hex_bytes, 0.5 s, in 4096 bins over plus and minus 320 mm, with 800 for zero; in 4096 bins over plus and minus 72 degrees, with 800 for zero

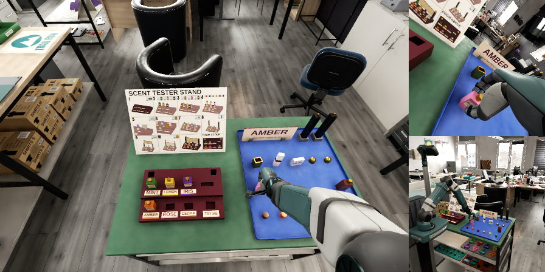R 224 719 301, -1 100 0, 21 0 98, 34, tips 15 22 124, 22 71 125, 4 71 125. Base. Head 87 53. Camera 776, 0 80 61, 100 0 0

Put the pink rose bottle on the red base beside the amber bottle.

800800800800800800DB18058428008007B68008007C6800800800800800800
